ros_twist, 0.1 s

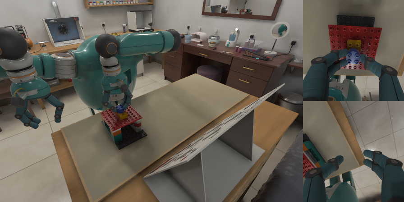R 379 -370 1014, -1 -1 -100, -38 -92 1, 44, tips 0 -31 146, 12 30 146, -12 30 146. L 413 -133 976, -1 3 -100, -5 -100 -3, 21, tips 0 21 145, 12 -19 146, -12 -17 145. Base. Camera 886 -332 1334, -66 50 -56, 62 79 -2

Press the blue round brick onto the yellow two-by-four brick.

right_twist: {linear: {x: 0.000, y: 0.000, z: 0.000}, angular: {x: 0.00, y: 0.00, z: 0.00}}
right_gripper: {position: 0.043}
right_thumb: {thumb_x: 0.000, thumb_y: 0.000, thumb_z: 0.000}
right_index: {index_x: 0.000, index_y: 0.000, index_z: 0.000}
right_middle: {middle_x: 0.000, middle_y: 0.000, middle_z: 0.000}
left_twist: {linear: {x: 0.000, y: 0.000, z: 0.040}, angular: {x: 0.00, y: 0.00, z: 0.00}}
left_gripper: {position: 0.007}
left_thumb: {thumb_x: 0.000, thumb_y: 0.130, thumb_z: 0.070}
left_index: {index_x: 0.000, index_y: -0.110, index_z: 0.050}
left_middle: {middle_x: 0.000, middle_y: -0.090, middle_z: 0.040}
cmd_vel: {linear: {x: 0.000, y: 0.000}, angular: {z: 0.00}}
